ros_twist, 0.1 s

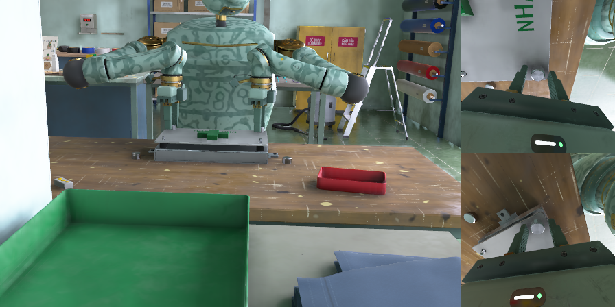R 349 -136 75, -1 -1 -100, -96 26 0, 42. L 349 140 75, 1 0 -100, -97 26 -1, 42. Base. Camera 1954 113 377, -97 -4 -24, -4 100 2

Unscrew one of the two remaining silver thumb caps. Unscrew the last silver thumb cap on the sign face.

right_twist: {linear: {x: 0.003, y: -0.002, z: 0.003}, angular: {x: 0.09, y: 0.03, z: -0.04}}
right_gripper: {position: 0.002}
left_twist: {linear: {x: 0.001, y: 0.007, z: -0.005}, angular: {x: 0.00, y: 0.01, z: -0.05}}
left_gripper: {position: 0.002}
cmd_vel: {linear: {x: 0.000, y: 0.000}, angular: {z: 0.00}}
